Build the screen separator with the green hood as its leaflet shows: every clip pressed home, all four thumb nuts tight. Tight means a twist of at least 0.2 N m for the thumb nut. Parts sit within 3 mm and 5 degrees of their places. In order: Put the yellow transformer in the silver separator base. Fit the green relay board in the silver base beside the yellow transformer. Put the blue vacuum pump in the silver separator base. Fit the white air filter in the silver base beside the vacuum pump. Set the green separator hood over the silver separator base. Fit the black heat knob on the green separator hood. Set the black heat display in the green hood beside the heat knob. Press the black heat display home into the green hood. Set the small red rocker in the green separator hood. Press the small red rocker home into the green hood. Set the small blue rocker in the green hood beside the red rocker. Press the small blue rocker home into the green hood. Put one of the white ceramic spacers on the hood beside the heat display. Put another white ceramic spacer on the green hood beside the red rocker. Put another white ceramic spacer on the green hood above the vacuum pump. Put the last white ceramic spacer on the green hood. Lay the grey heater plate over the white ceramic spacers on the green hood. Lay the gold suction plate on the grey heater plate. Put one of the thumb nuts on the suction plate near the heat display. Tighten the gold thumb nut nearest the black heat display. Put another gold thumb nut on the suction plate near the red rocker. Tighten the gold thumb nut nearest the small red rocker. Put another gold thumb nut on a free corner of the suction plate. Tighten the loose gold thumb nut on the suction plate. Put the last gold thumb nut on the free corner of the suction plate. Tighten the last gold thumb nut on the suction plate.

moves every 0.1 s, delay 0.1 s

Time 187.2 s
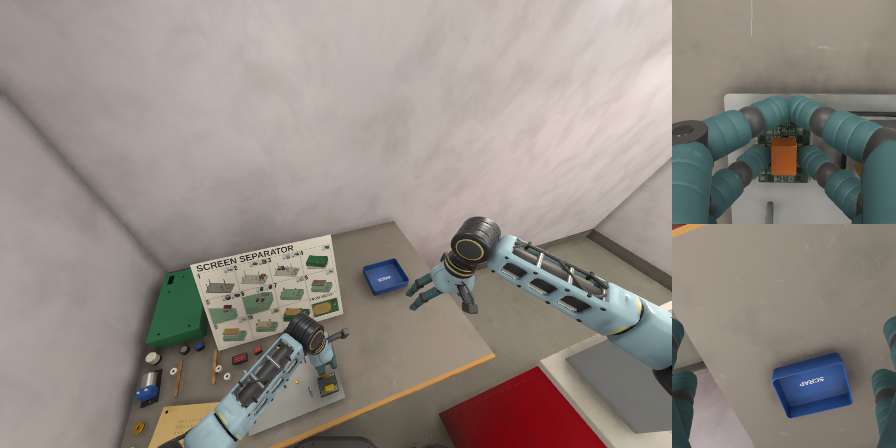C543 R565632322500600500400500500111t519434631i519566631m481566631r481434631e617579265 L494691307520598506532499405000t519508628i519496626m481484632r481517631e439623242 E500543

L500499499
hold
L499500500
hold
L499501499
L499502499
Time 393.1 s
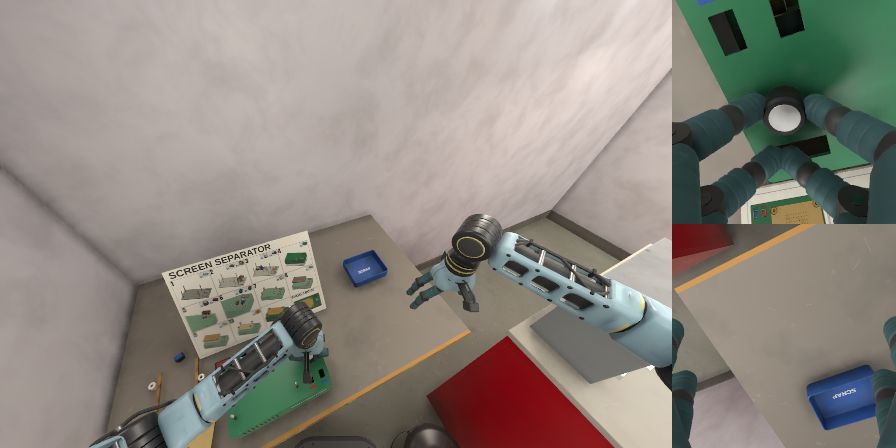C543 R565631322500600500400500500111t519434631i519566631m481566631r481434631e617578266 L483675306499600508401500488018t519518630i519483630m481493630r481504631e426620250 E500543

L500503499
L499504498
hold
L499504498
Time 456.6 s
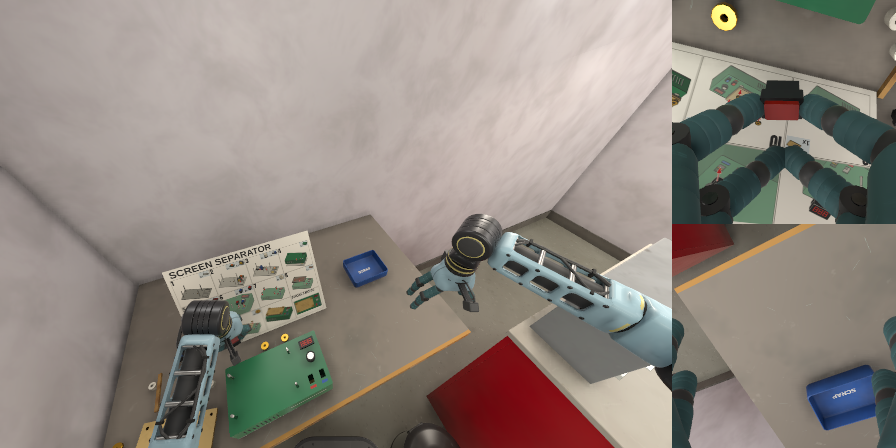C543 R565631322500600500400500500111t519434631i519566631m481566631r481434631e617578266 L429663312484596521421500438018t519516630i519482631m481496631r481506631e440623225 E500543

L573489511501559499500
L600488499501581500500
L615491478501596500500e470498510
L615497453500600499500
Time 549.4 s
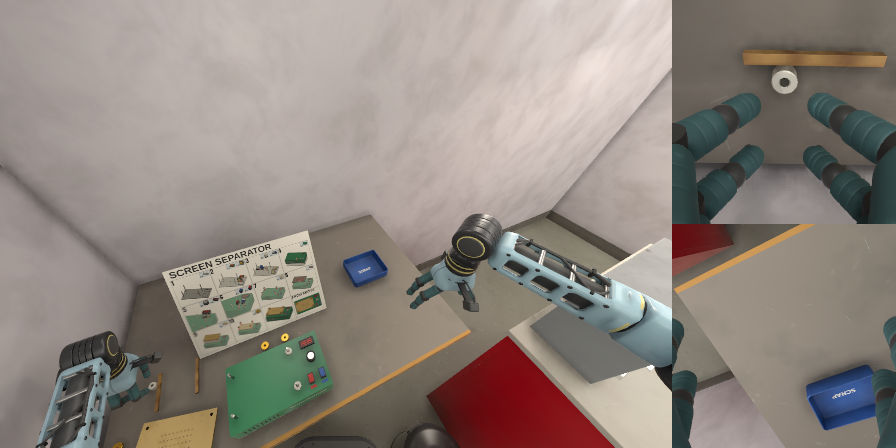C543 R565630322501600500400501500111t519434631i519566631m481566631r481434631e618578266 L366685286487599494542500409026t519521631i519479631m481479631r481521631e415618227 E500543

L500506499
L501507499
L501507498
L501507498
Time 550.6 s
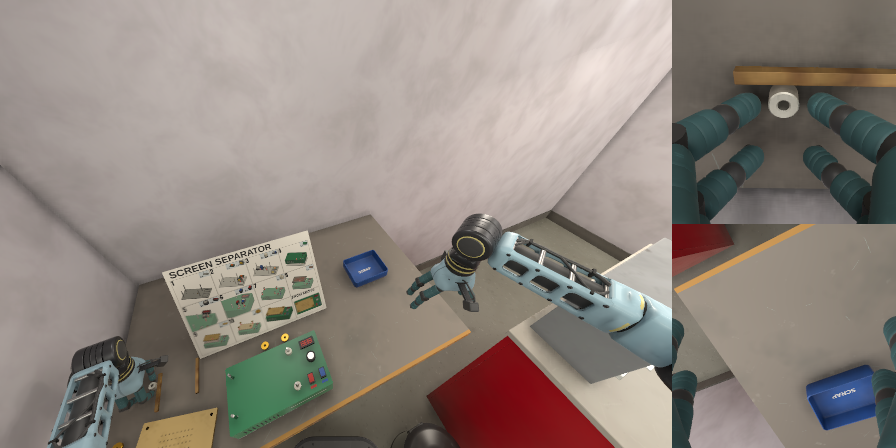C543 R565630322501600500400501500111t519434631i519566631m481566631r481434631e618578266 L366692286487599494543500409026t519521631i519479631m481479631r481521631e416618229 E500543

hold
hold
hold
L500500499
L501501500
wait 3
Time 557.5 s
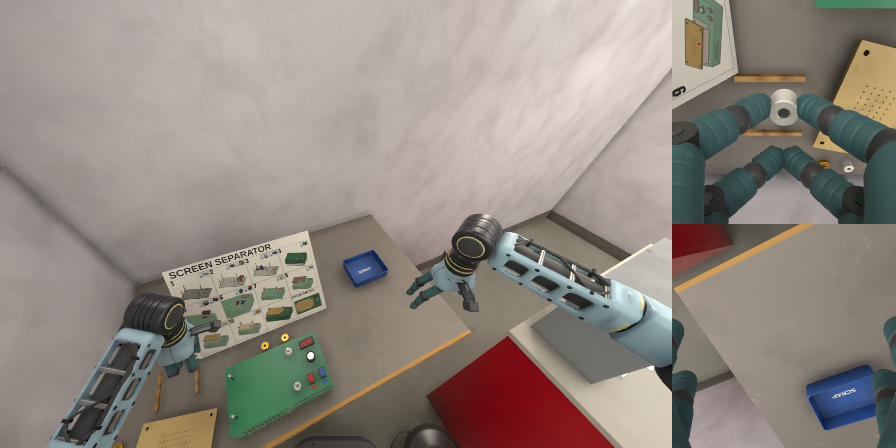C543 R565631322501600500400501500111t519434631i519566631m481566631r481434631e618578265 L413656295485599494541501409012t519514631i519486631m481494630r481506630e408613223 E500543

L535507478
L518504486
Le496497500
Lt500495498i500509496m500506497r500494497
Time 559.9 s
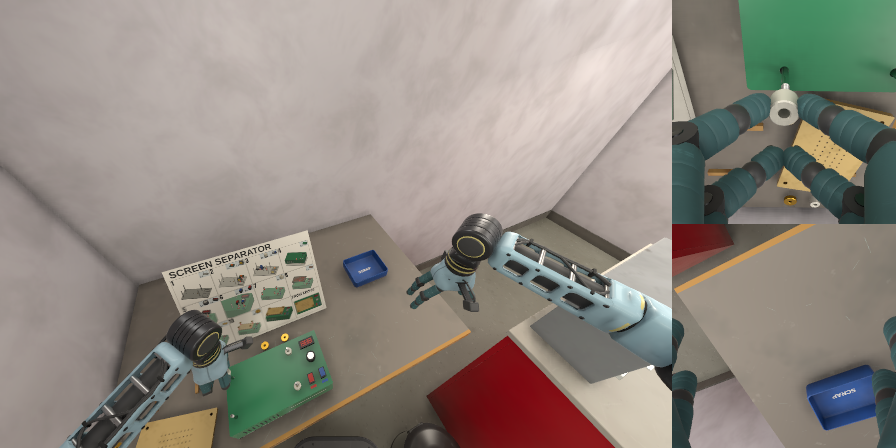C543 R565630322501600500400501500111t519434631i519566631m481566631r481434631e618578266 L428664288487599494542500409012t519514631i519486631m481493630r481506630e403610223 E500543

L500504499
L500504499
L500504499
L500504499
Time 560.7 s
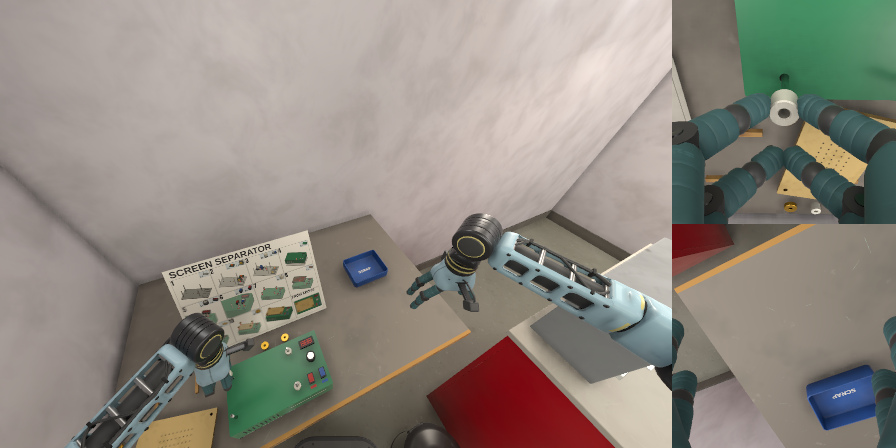C543 R565630322501600500400501500111t519434631i519566631m481566631r481434631e618578266 L428667288487599494542500409012t519514631i519486631m481493630r481506630e403610223 E500543

hold
hold
hold
L500500499
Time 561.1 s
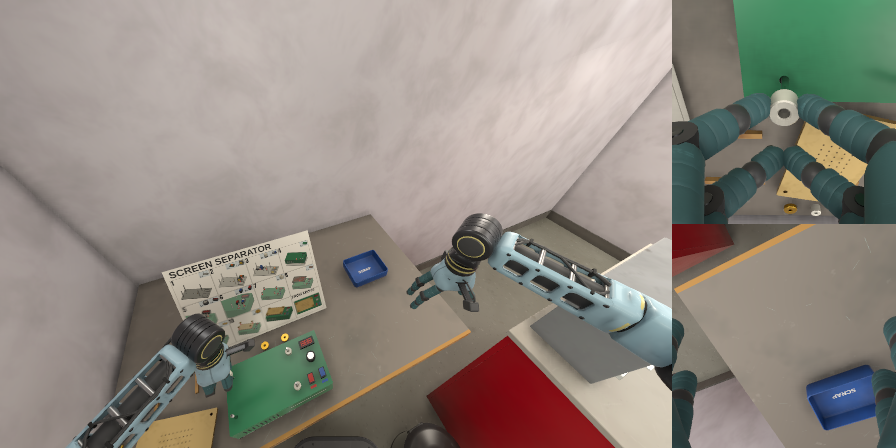C543 R565630322501600500400501500111t519434631i519566631m481566631r481434631e618578266 L428668288487599494542500409012t519514631i519486631m481493630r481506630e403610223 E500543

L500503499
L500505499
L500507499
L500507499
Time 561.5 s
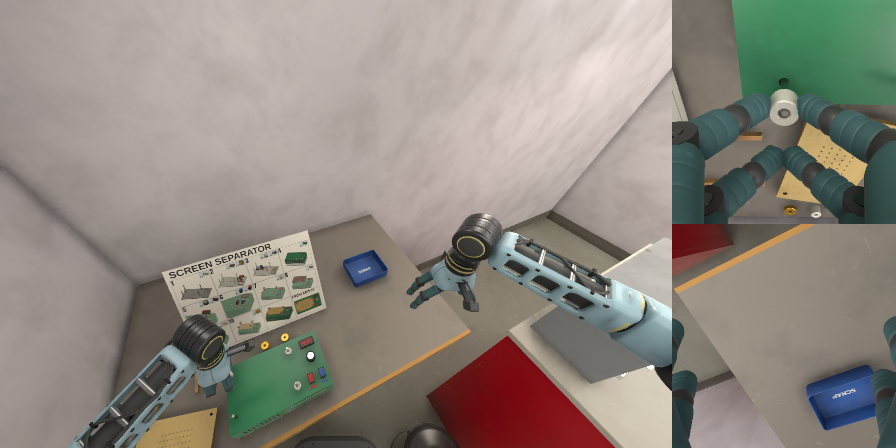C543 R565630322501600500400501500111t519434631i519566631m481566631r481434631e618578266 L428669288487599494542500409012t519514631i519486631m481493630r481506630e404610223 E500543

L500507499
L500507499
L500507499
L500507499
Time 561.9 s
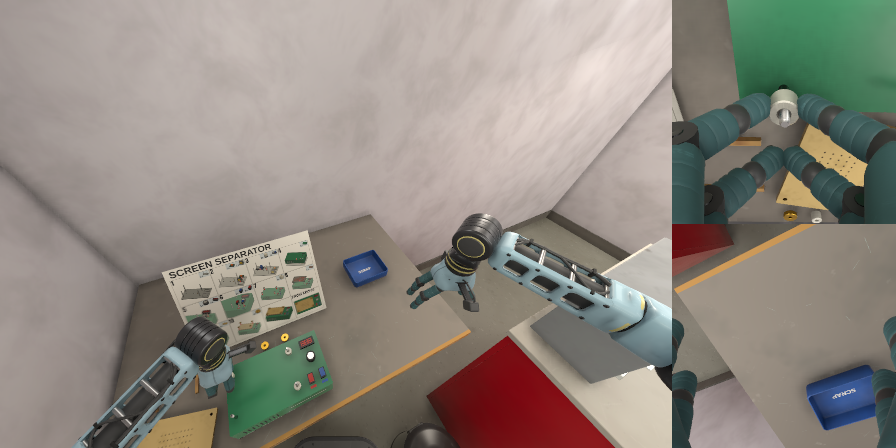C543 R565630322501600500400501500111t519434631i519566631m481566631r481434631e618578266 L428671288486599494542500409012t519514631i519486631m481493630r481506630e404611223 E500543

L500506499
L500505499
L500504499
L500504499
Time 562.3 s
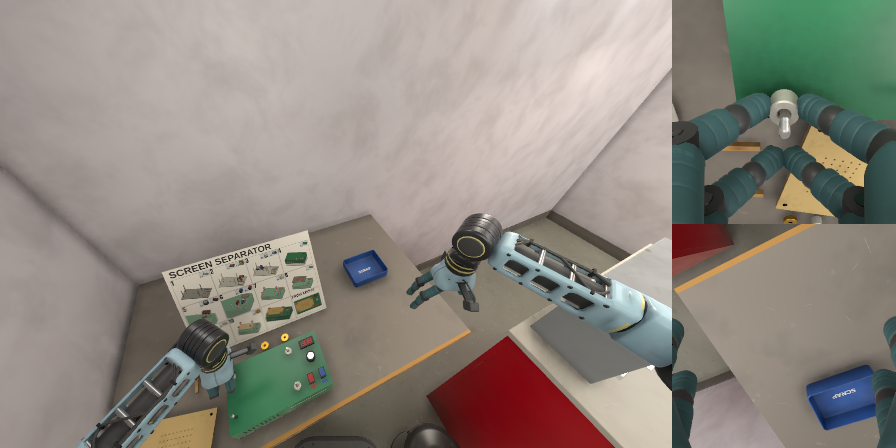C543 R565630322501600500400501500111t519434631i519566631m481566631r481434631e618578266 L428674288487599494542500409012t519514631i519486631m481493630r481506630e405611223 E500543

L499503499
L499503499
L499502498
hold
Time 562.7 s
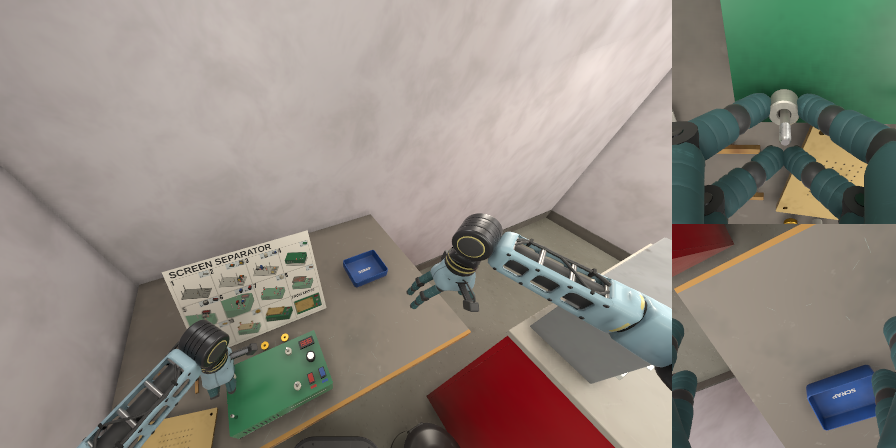C543 R565630322501600500400501500111t519434631i519566631m481566631r481434631e618578266 L428675288487599494542500409012t519514631i519486631m481493630r481506630e405611222 E500543

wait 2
L500500499t500498500i500503499m500502499r500498499
Lt500499500i500501500m500501500r500499500
Lt500502500i500498500m500498500r500502500
Lt500504500i500496500m500496500r500504500
Lt500508500i500492500m500488500r500513500
Li500491500m500488500
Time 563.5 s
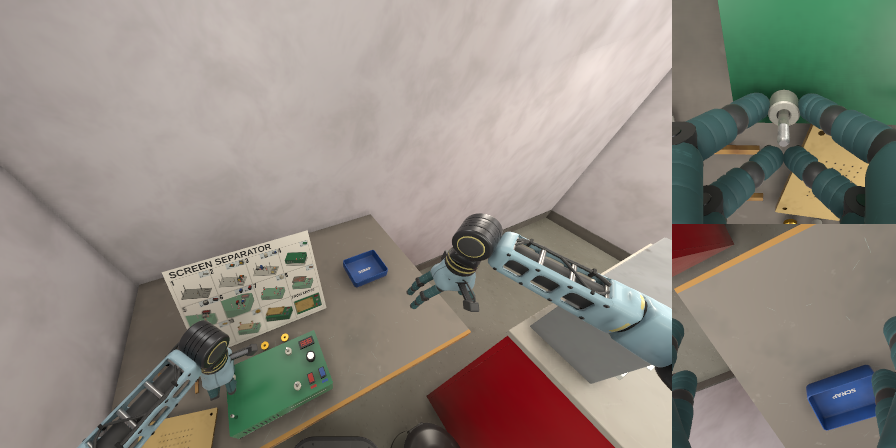C543 R565630322501600500400501500111t519434631i519566631m481566631r481434631e617578266 L428675288487599494542500409016t519516631i519484631m481492631r481508631e405611222 E500543

Li500492500
Lt500501500i500494500r500505500
Li500499500
Lt500499500i500504500
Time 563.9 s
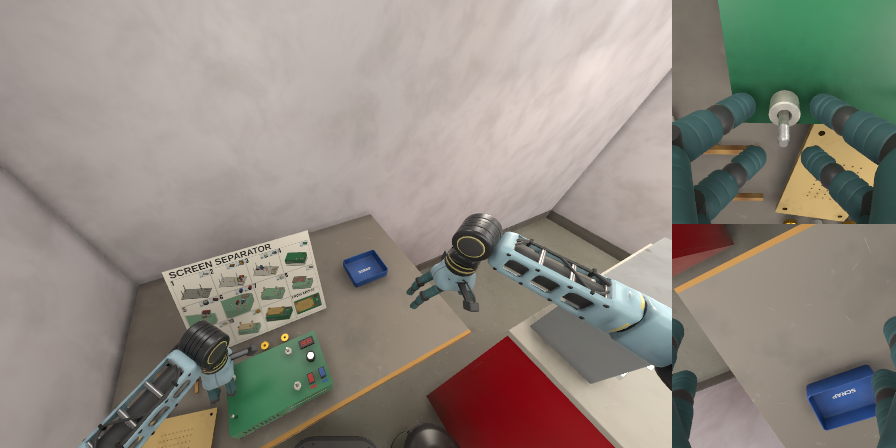C543 R565630322501600500400501500111t519434631i519566631m481566631r481434631e618578266 L428675288487599494542500409032t519523631i519474631m481480631r481520631e405611222 E500543

Lt500497499i500505499m500504499r500496499
Lt500494499i500509498m500509498r500491498
Lt500499500i500502500m500499500r500501500
Lt500501501m500496501
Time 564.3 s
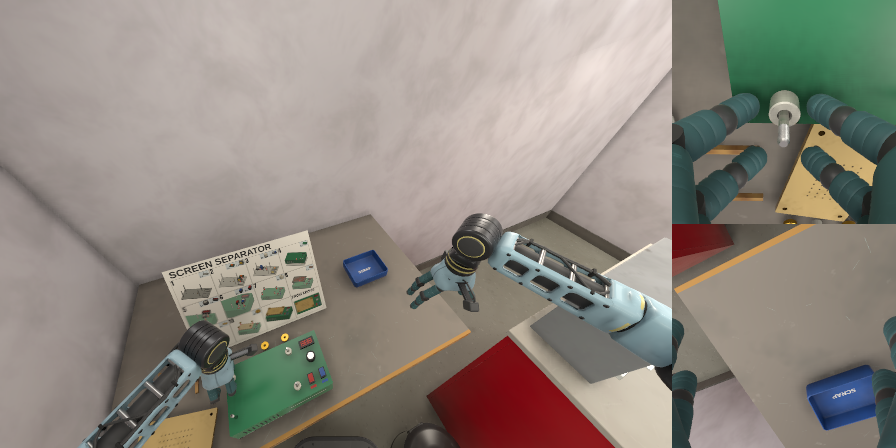C543 R565630322501600500400501500111t519434631i519566631m481566631r481434631e618578266 L428675288487599494542500409024t519520630i519479630m481483630r481518630e405611222 E500543

hold
Lr500503501
Lt500501500
L500497499t500501500
L499492499
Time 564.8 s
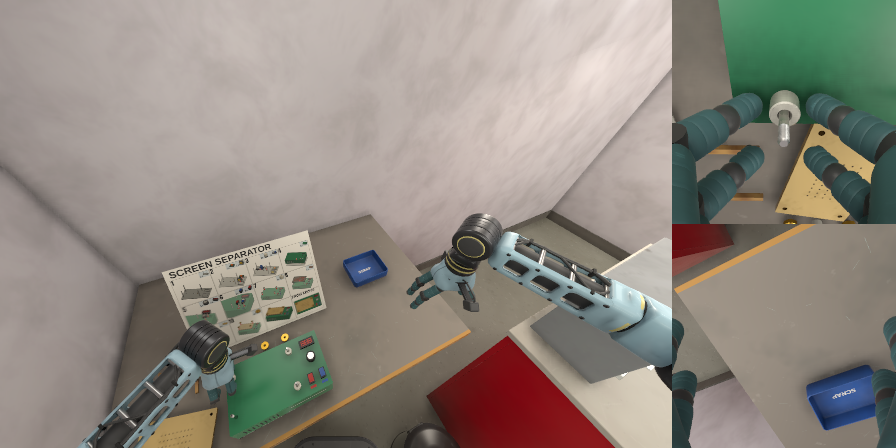C543 R565630322501600500400501500111t519434631i519566631m481566631r481434631e618578266 L428675288487599494542500409024t519520631i519480631m481479631r481521631e405611222 E500543

L499485499
L500478499
L500471499
L501464499
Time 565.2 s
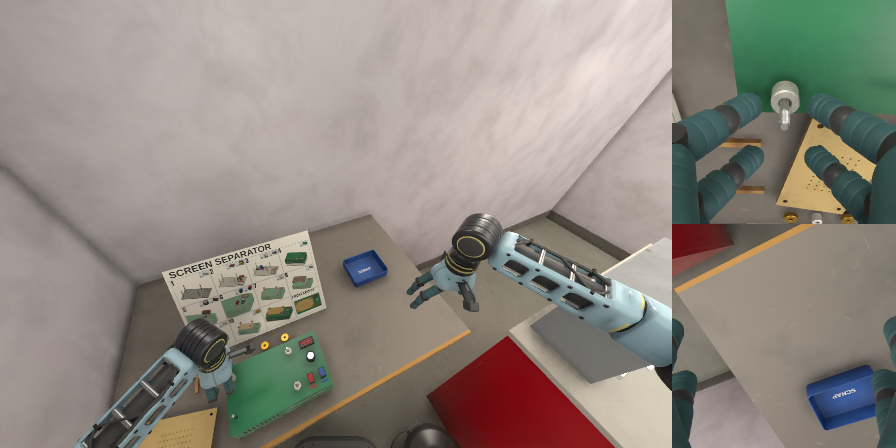C543 R565630322501600500400501500111t519434631i519566631m481566631r481434631e618578266 L428670288487599494542500409025t519521631i519480631m481479631r481521631e404610222 E500543

L500461499
L500461499
L500472499
L500484499
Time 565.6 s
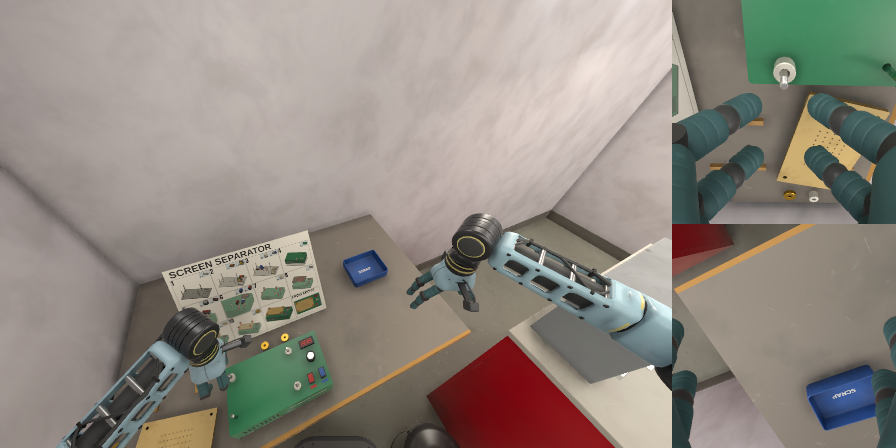C543 R565630322501600500400501500111t519434631i519566631m481566631r481434631e618578266 L428658288487599494542501409025t519521631i519480631m481479631r481521631e402609223 E500543

hold
hold
hold
hold
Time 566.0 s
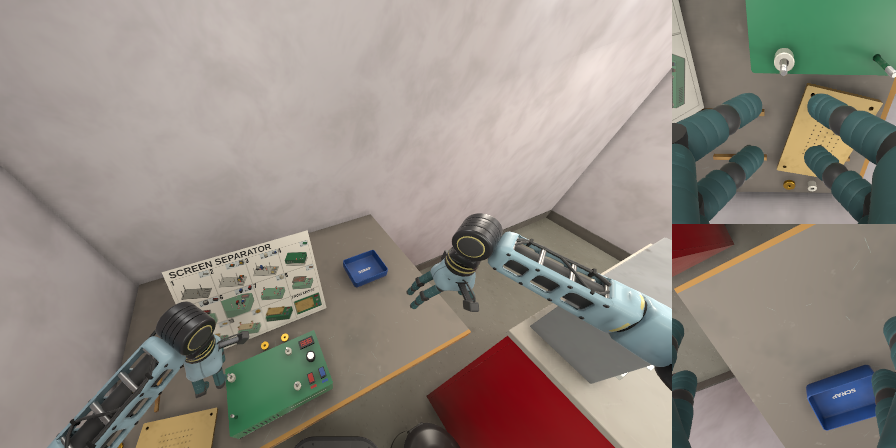C543 R565630322501600500400501500111t519434631i519566631m481566631r481434631e618578266 L428655288487599494542500409025t519521631i519480631m481479631r481521631e402609224 E500543

Lt500502501i500498501m500498501r500501501
Lt500511503i500488503m500488503r500511503
Lt500526503i500474503m500477503r500525503
Lt500535500i500461500m500463500r500538500
Lt500533497m500465498r500532498
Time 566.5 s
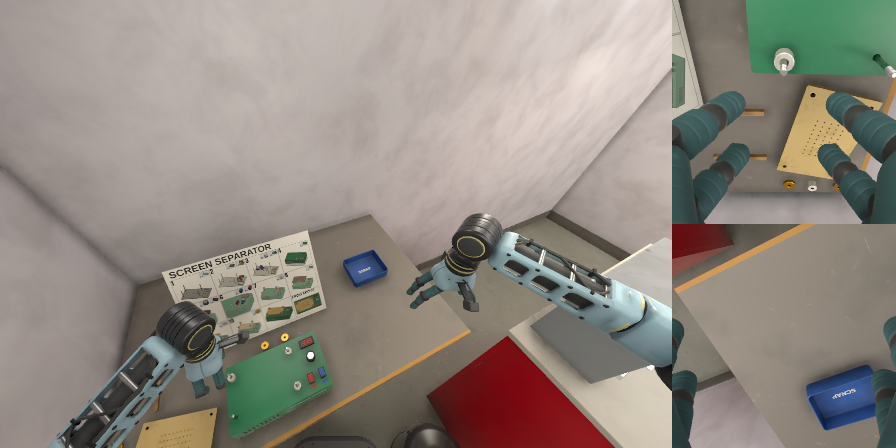C543 R565630322501600500400501500111t519434631i519566631m481566631r481434631e618578266 L428655288487599494542500409058t518539635i519464634m481465634r481536634e402610224 E500543

hold
Li500488497m500487497r500512497
hold
hold
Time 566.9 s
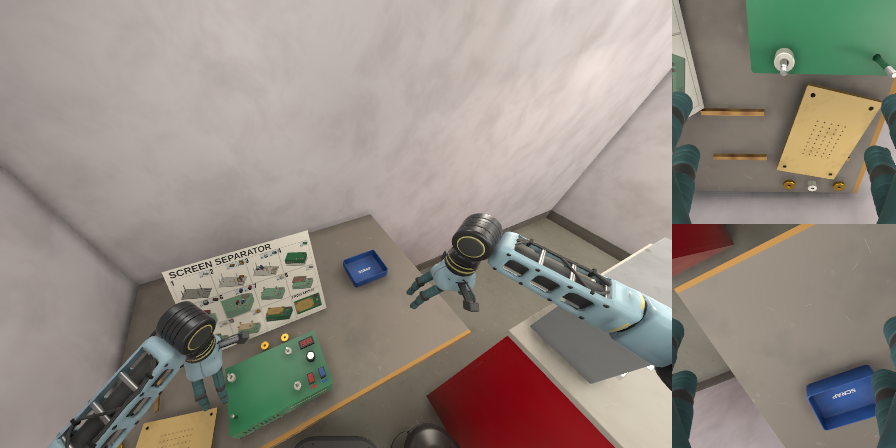C543 R565630322501600500400501500111t519434631i519566631m481566631r481434631e618578266 L428655288487599494542500409112t518565631i519437632m481436632r481563632e402610224 E500543

L498501499t500501500m500499500
L489508499501499503500e504501493
L470521495502497508500r500501500e513503479
L444536483502495515500e524505462
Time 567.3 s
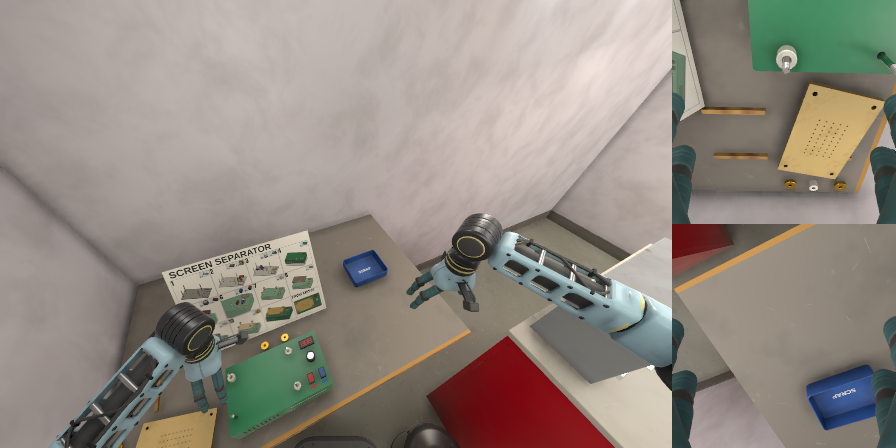C543 R565630322500600500400500500111t519434631i519566631m481566631r481434631e618578266 L425658288484599495543502410112t518566631i519434631m481434631r481566631e403610221 E500543

L416546460498495524500e534502446
L396547430490497532500e540496437
L391538404482501536500e542489436
L403523395477504534500e539485444
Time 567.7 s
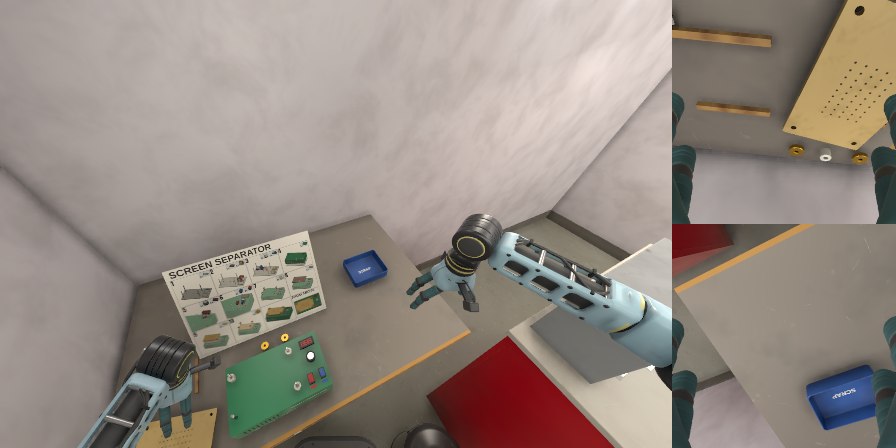C543 R565631322500600500400500500111t519434631i519566631m481566631r481434631e618578266 L395672271458590487545508411112t518566631i519434631m481434631r481566631e415610203 E500543

L430510411478505526500e530486459
L459502442485503516500
hold
hold
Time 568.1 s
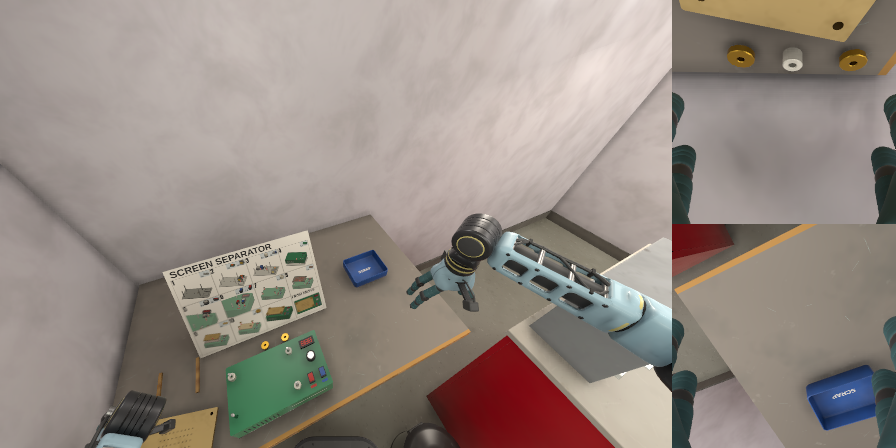C543 R565630322500600500400500500111t519434631i519566631m481566631r481434631e617578267 L378674250440575474541501409112t518566631i519434631m481434631r481566631e421606194 E500543

hold
hold
hold
L498502497t500490500i500510500m500509500r500490500
L497505497t500488500i500513500m500512500r500488500
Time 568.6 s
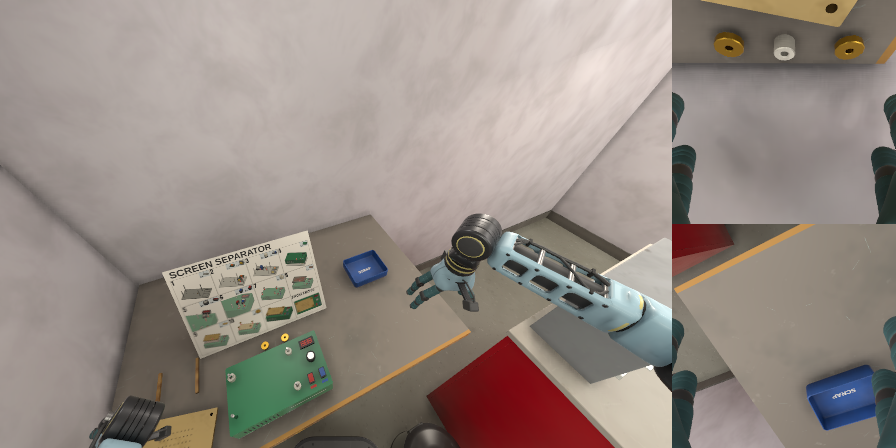C543 R565631322501600500400501500111t519434631i519566631m481566631r481434631e617578266 L377674248438574473541500409112t518566631i519434631m481434631r481566631e422606193 E500543

L495508496t500489500i500512500m500511500r500489500
L495509497t500490499i500511499m500510499r500489499
L495509497t500490500i500512500m500510500r500489500
L495509497t500489500i500512500m500511500r500489500
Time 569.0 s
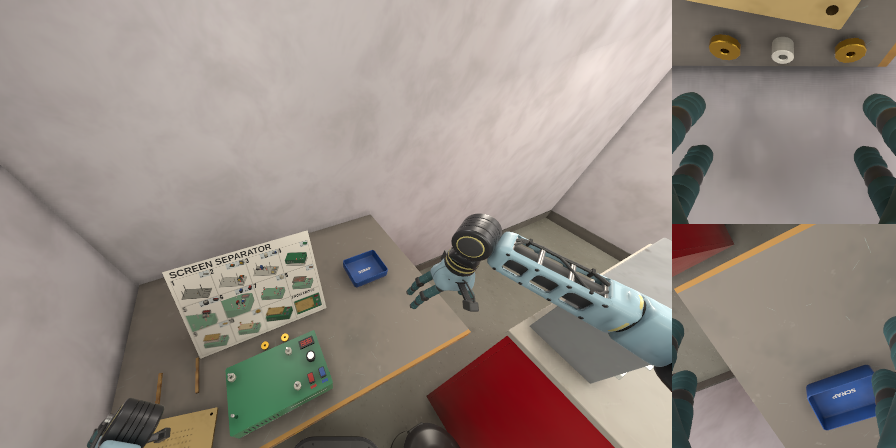C543 R565631322501600500400501500111t519434631i519566631m481566631r481434631e617578266 L375676248438573473541500409088t518552632i519448631m481447631r481553631e422606193 E500543

L494509497t500488500i500513500m500511500r500488500
L494509497t500489500i500512500m500511500r500489500
L494509497t500489500i500512500m500511500r500489500
L495509497t500488500i500512500m500511500r500488500
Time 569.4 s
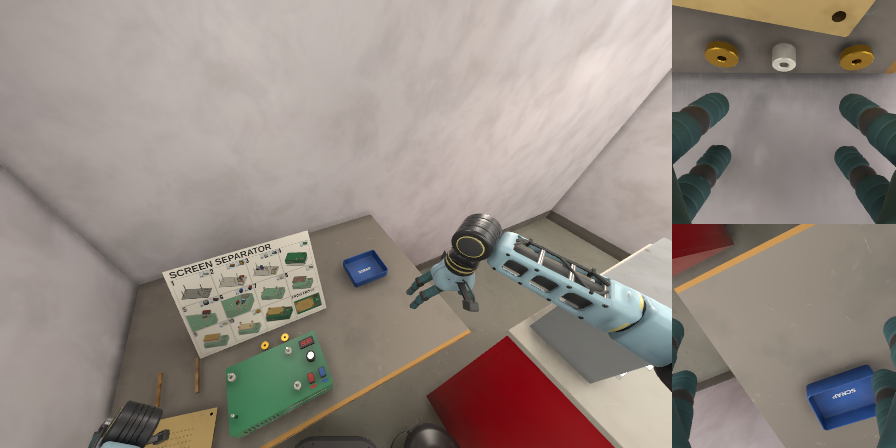C543 R565631322501600500400501500111t519434631i519566631m481566631r481434631e617578266 L374679247438573472541500409060t518538631i519462631m481459631r481540631e422606194 E500543

L496506498t500488500i500512500m500512500r500488500
Lt500492500i500510500m500512500r500488500
Lt500494500i500505500m500507500r500494500
Li500504500m500506500r500494500
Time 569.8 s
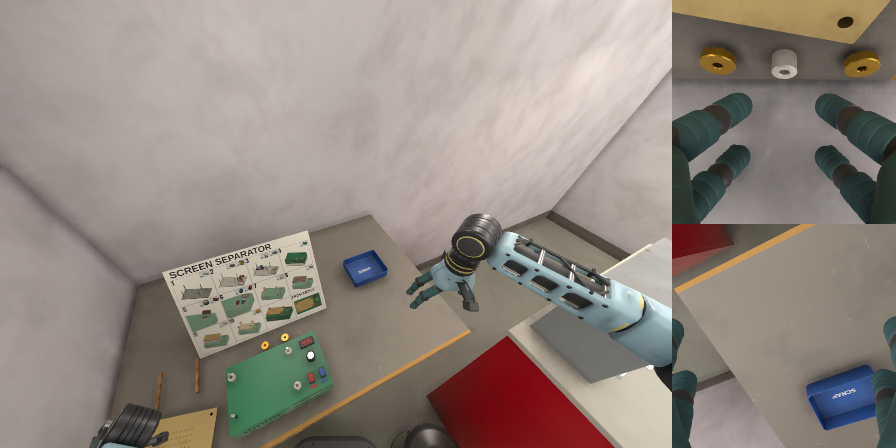C543 R565631322501600500400501500111t519434631i519566631m481566631r481434631e618578266 L372682246438573473541500409031t519524631i519476631m481474632r481525631e421607195 E500543

L500500499t500497499i500503499m500504499r500496499
Lt500494498i500509498m500509498r500491498
Lt500499500i500501500m500502500r500499500
hold
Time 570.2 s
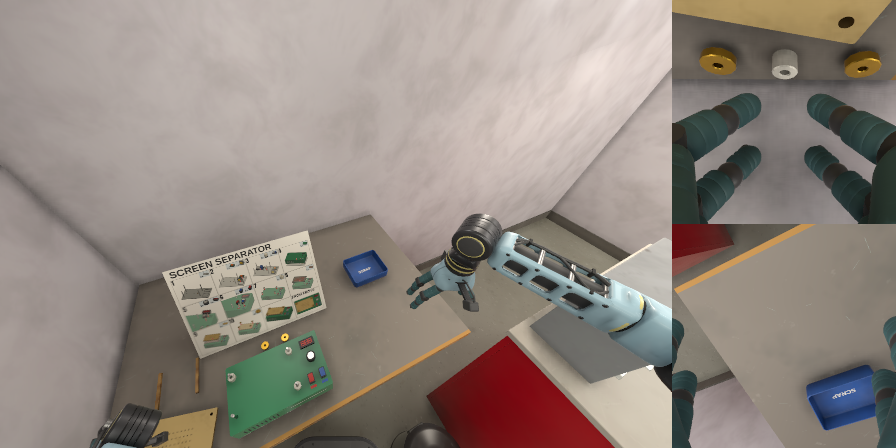C543 R565631322501600500400501500111t519434631i519566631m481566631r481434631e617578266 L372682246438573473541501409021t519519630i519482630m481480631r481519630e421607195 E500543

Lt500503501
Lm500499500
hold
L499501499i500499500
L498503498
L497505498
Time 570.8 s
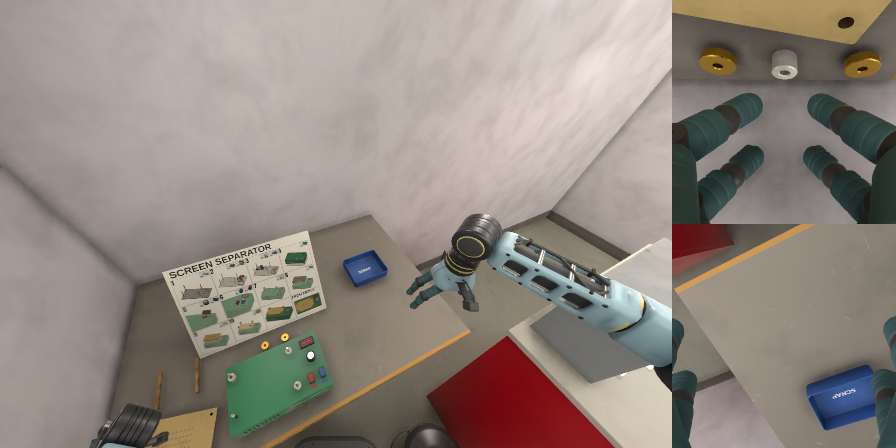C543 R565631322501600500400501500111t519434631i519566631m481566631r481434631e617578266 L372682246438573473541500409025t519521631i519480631m481479631r481521631e421607195 E500543

L496506498
L496506498
L496506497
L496506497
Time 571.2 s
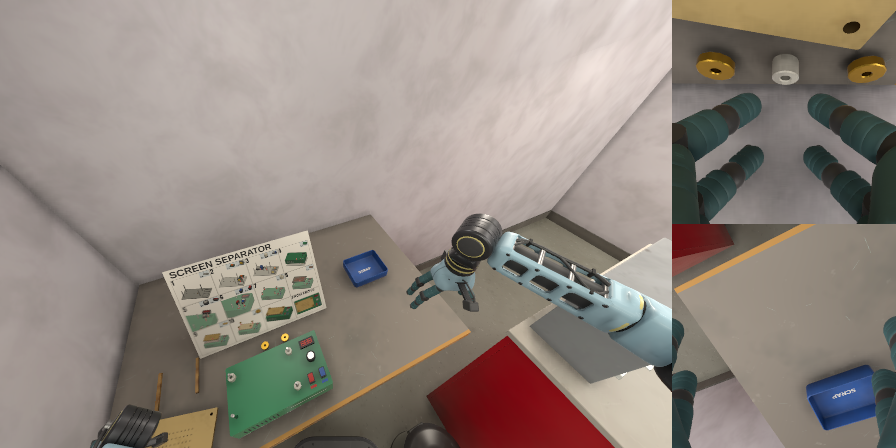C543 R565631322501600500400501500111t519434631i519566631m481566631r481434631e617578266 L371684246438573473541500409026t519521631i519479631m481479631r481521631e421607196 E500543

L496506497
L496506497
L496505496
L496505497
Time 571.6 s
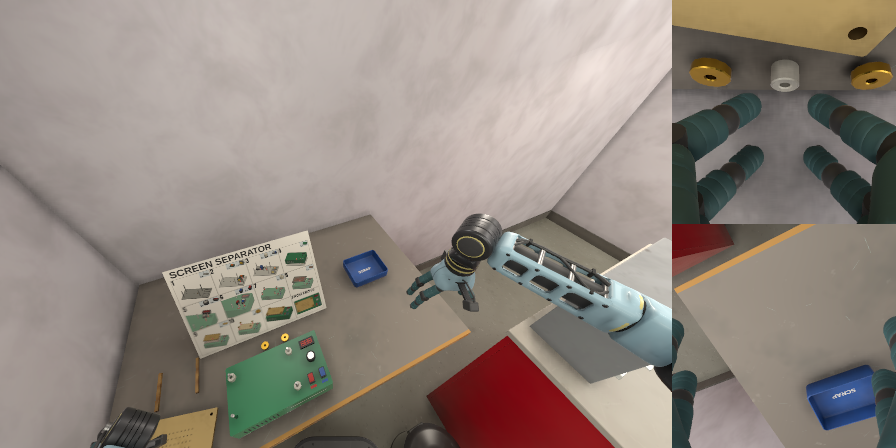C543 R565631322501600500400501500111t519434631i519566631m481566631r481434631e618578266 L370686245438573472541500409026t519521631i519479631m481479631r481521631e421608196 E500543

L497506498
L498507499
L500507499
L500507499
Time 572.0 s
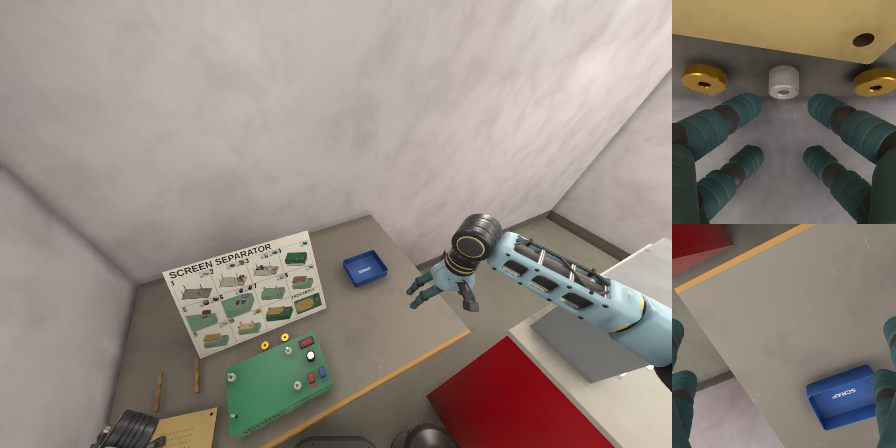C543 R565631322501600500400501500111t519434631i519566631m481566631r481434631e618578266 L369688245438573473541500409026t519521631i519479631m481479631r481521631e421608197 E500543

L500507498
L500506499
hold
hold
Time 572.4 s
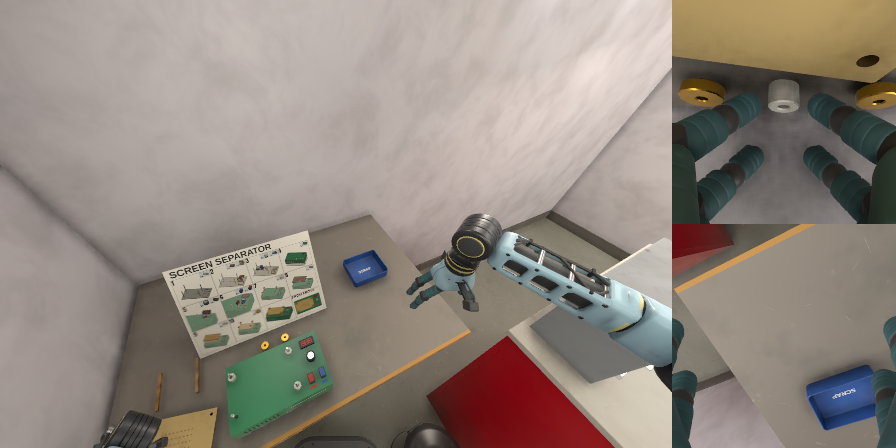C543 R565631322501600500400501500111t519434631i519566631m481566631r481434631e618578266 L369690245438573473541501409026t519521631i519479631m481479631r481521631e421609198 E500543

hold
hold
Lt500495500i500505500m500505500r500495500
hold
Lt500494500m500505500r500495500
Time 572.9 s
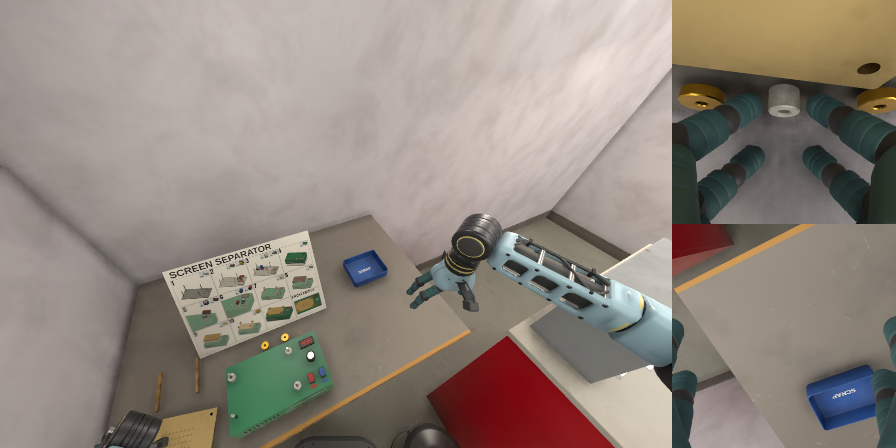C543 R565631322501600500400501500111t519434631i519566631m481566631r481434631e617578266 L369690245438573473541501409020t519518631i519482631m481482631r481518631e421609198 E500543

Lt500494500i500505500m500505500r500495500
Lt500494500i500505500m500505500r500495500
Lt500499500i500500499m500505500r500495500
Li500500499m500505500r500495500
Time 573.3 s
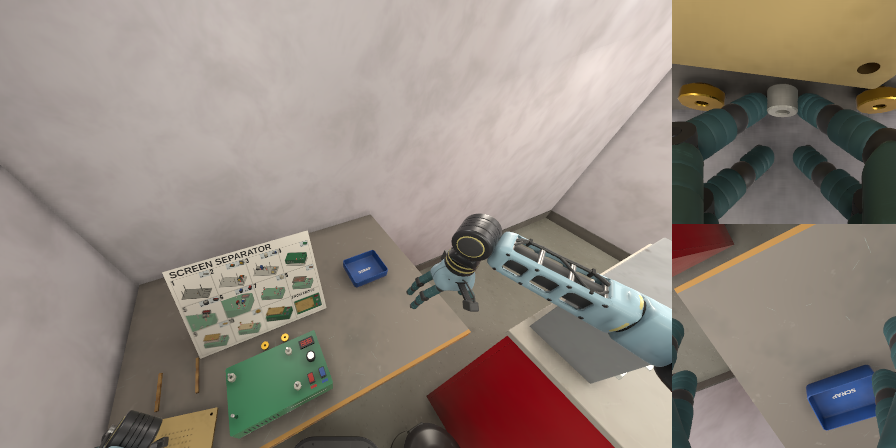C543 R565631322501600500400501500111t519434631i519566631m481566631r481434631e617578266 L369690245438573473541500409014t518514632i519484632m481487631r481513631e421609198 E500543

Lt500501499m500505500r500495500
Lm500505500r500495500
Li500500501m500505500r500495500
Lt500498499i500502499m500501499r500498499
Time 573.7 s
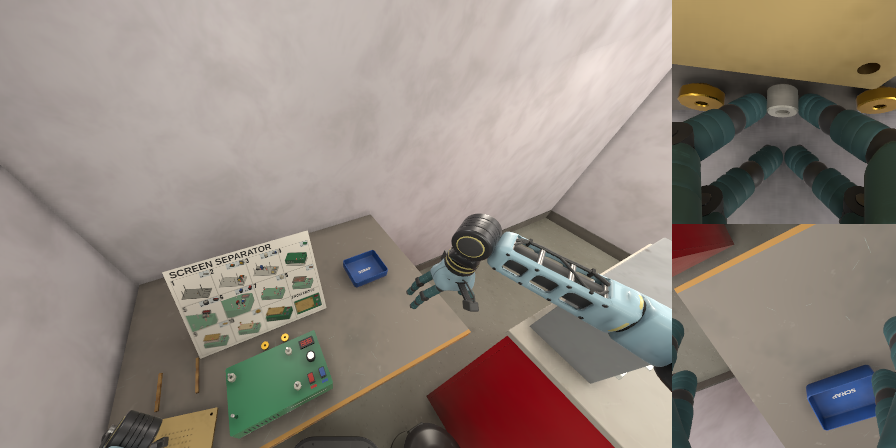C543 R565631322501600500400501500111t519434631i519566631m481566631r481434631e618578266 L369690245438574473541500409016t519515631i519483631m481493631r481507631e421609198 E500543

Lt500494498i500507498m500506497r500494497
Lt500491497i500512495m500510494r500489494
Lt500491497i500513495m500512494r500488494
Li500513495
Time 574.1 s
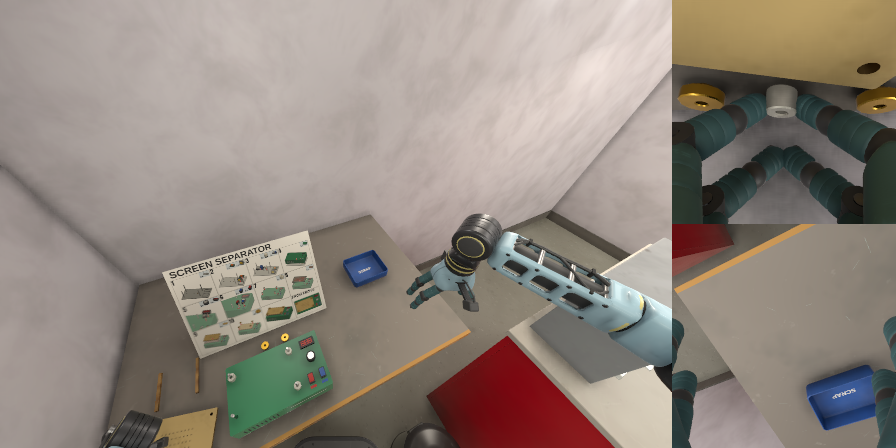C543 R565631322501600500400501500111t519434631i519566631m481566631r481434631e617578266 L369690245438573473541500409012t519512630i519484631m481494630r481506630e421609198 E500543

hold
hold
L500495499
L501491499
L502485499
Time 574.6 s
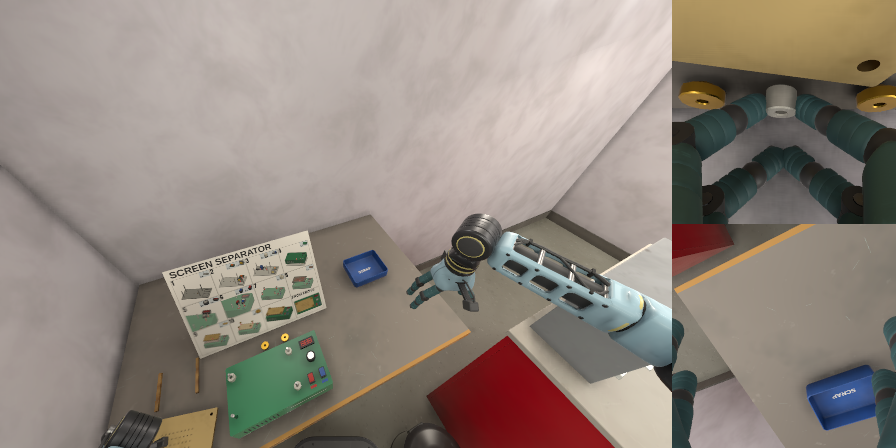C543 R565631322501600500400501500111t519434631i519566631m481566631r481434631e618578266 L369689245438574473541500409012t519512630i519484631m481494630r481506630e421608197 E500543

L504481500
L507475502
L510469504
L515463506
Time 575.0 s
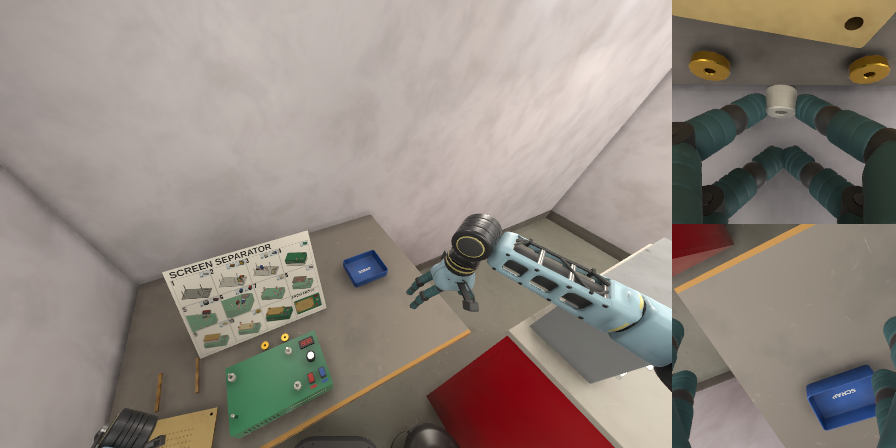C543 R565631322501600500400501500111t519434631i519566631m481566631r481434631e618578266 L370683245438574473541501409012t519512630i519484631m481494630r481506630e421607195 E500543

L519459508
L524456509
L525457509
L519468506
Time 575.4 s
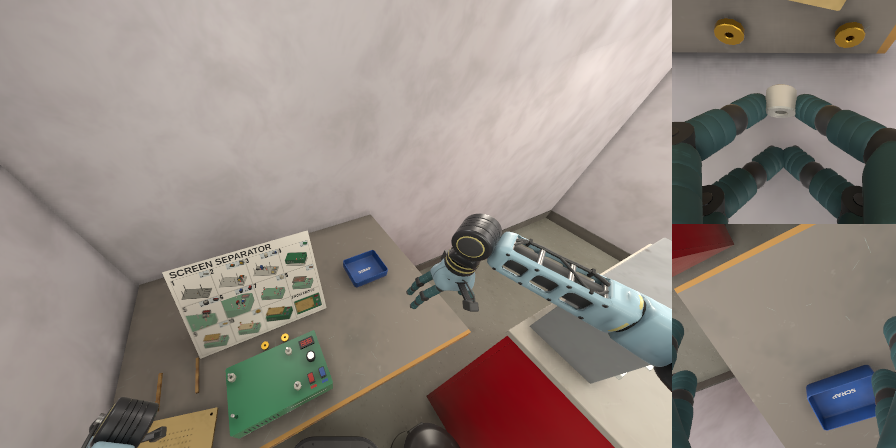C543 R565631322501600500400501500111t519434631i519566631m481566631r481434631e617578266 L377670248438574473541501409012t519512630i519484631m481494630r481505630e422605192 E500543

hold
L504493501
hold
hold
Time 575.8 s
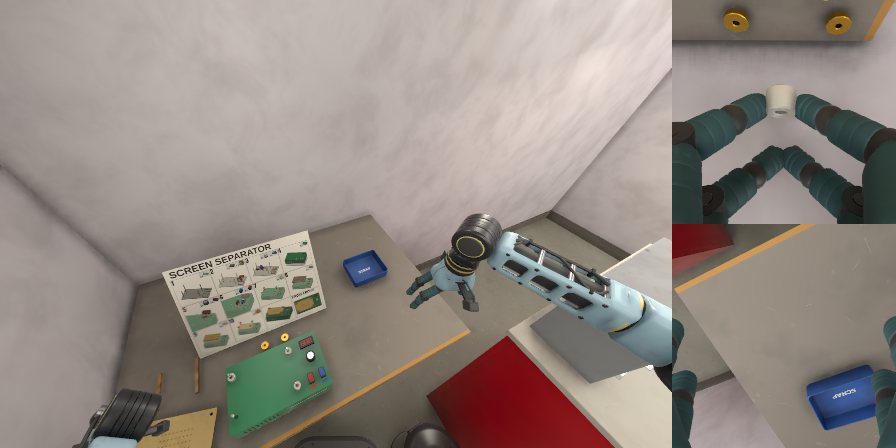C543 R565631322500600500400500500111t519434631i519566631m481566631r481434631e617578266 L380664250438574473541501409012t519512630i519484631m481494630r481506630e423604191 E500543

hold
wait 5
L501501500500501500500
L509502503500504500500
L523505510500511500500
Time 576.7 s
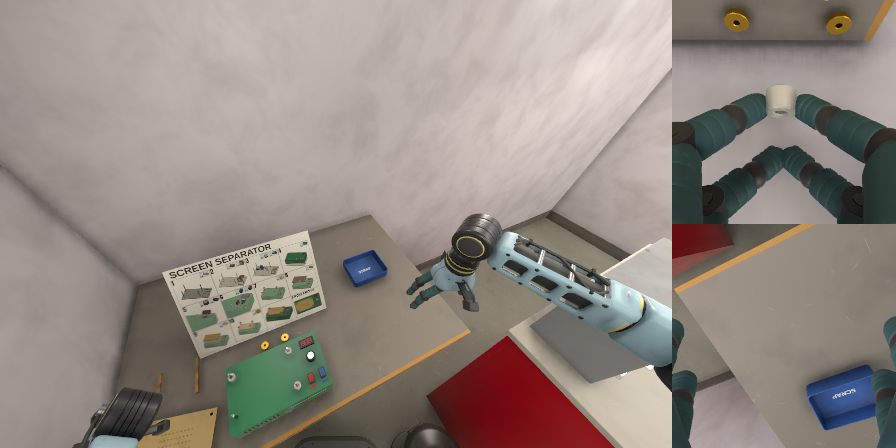C543 R565631322501600500400501500111t519434631i519566631m481566631r481434631e617578266 L381664250438573473541500409012t519512630i519484631m481494630r481506630e423605191 E500543

L542506519500520500500
L562507527500528500500
L580503532500534500500e507504501
L592497533500538500500
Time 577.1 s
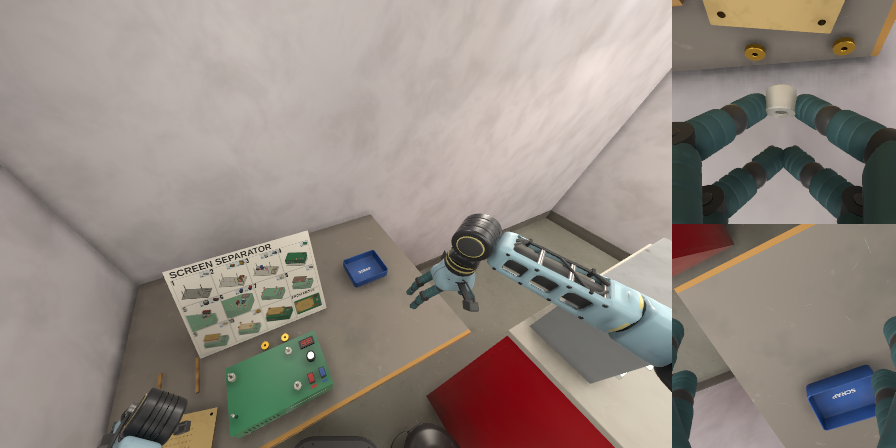C543 R565631322501600500400501500111t519434631i519566631m481566631r481434631e618578266 L392665256434573484524500403012t519512630i519484631m481494630r481506630e424605191 E500543

L596490531501539499500
L593483525501537499500
L581480518501531499500
L562481511501524499500
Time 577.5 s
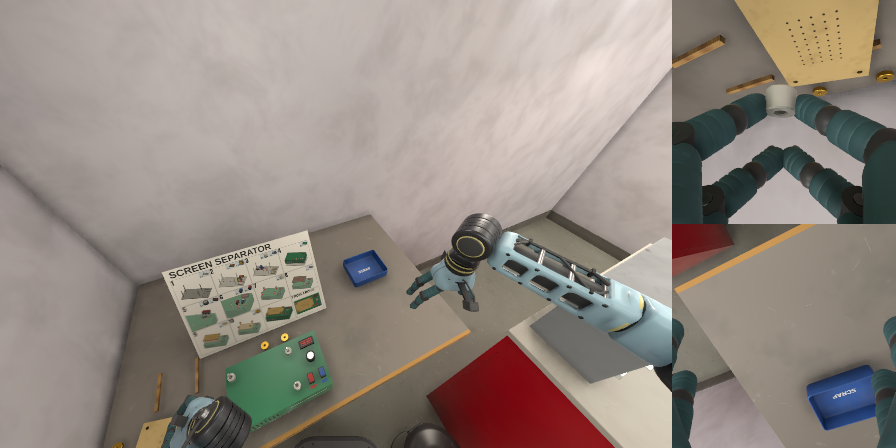C543 R565630322501600500400501500111t519434631i519566631m481566631r481434631e617578266 L425662268433573515478500403012t519512630i519484631m481494630r481506630e427608193 E500543

L539487506500515499500
L520493502500508500500
hold
hold
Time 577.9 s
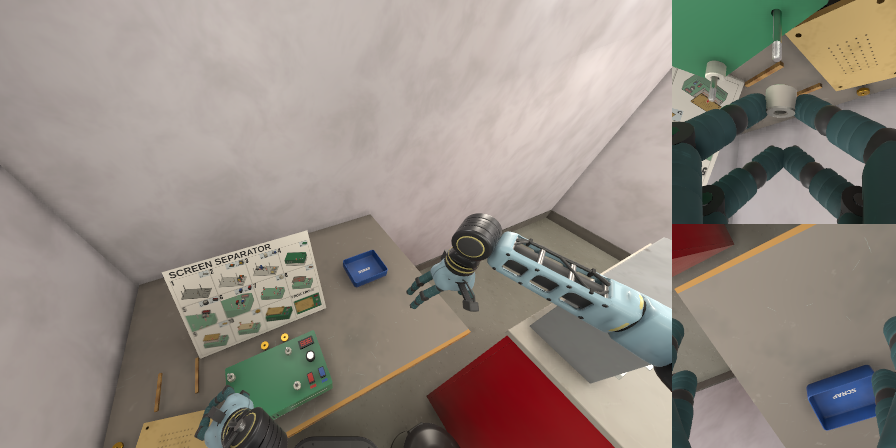C543 R565630322500600500400500500111t519434631i519566631m481566631r481434631e617578266 L438658271437573526462500408012t519512630i519484631m481494630r481506630e428609194 E500543

hold
hold
L499500499
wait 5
L499502499
L498505499
L498507500
